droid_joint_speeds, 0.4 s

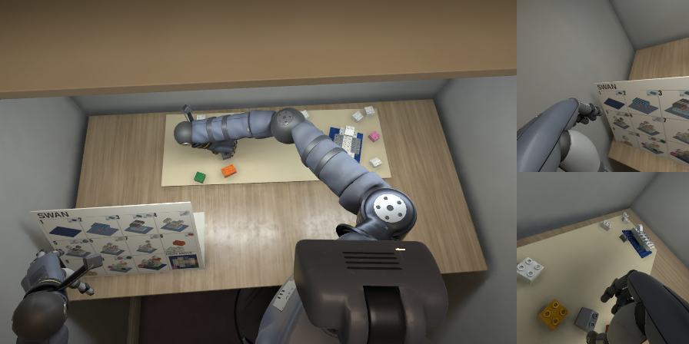R joints 78 15 -103 54 78 -105 161, 581 -216 63, -1 0 -100, -51 -86 0, 30, tips 15 16 125, 15 78 126, 6 44 74, -10 40 66, -21 40 59. L joints 61 64 -34 119 66 -95 41, 503 313 340, 0 0 -100, -100 0 0, 96, tips 15 12 123, 21 -106 124, 4 -106 125, -13 -107 122, -28 -104 102. Torso joints 734. Camera 167 85 1098, 24 -29 -93, -74 -68 2

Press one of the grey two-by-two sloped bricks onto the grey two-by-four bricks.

[-0.04, -0.02, -0.01, -0.03, -0.03, 0.04, -0.01, 0.70, 0.000, 0.004, 0.000, 0.000, -0.003, 0.000, 0.000, 0.000, 0.000, 0.000, 0.000, 0.000, 0.000, 0.000, 0.000, 0.00, 0.00, 0.00, 0.00, 0.00, 0.00, 0.00, 0.00, 0.000, 0.000, 0.000, 0.000, 0.000, 0.000, 0.000, 0.000, 0.000, 0.000, 0.000, 0.000, 0.000, 0.000, 0.000, 0.000]
